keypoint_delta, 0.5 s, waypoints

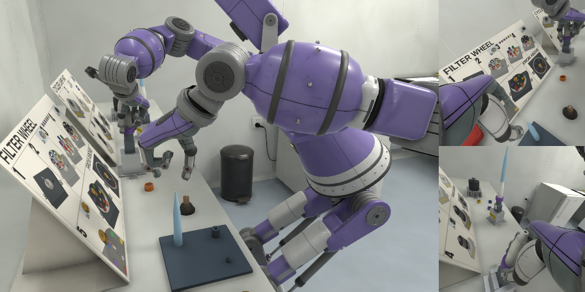R -270 280 891, -30 95 13, 39 0 92, 28, tips 16 25 125, 24 68 125, 6 69 125, -10 43 56. L -87 245 511, 3 98 19, 99 0 -17, 23, tips 15 -21 124, 15 -73 125, 6 -43 74, -10 -40 66. Base. Camera 423, 0 36 93, 100 0 0

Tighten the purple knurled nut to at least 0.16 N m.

R502500518516501455474500478t500495500i500504500m500504500r500500500 L500500500t500500500i500501500m500499500r500500500 B500500500
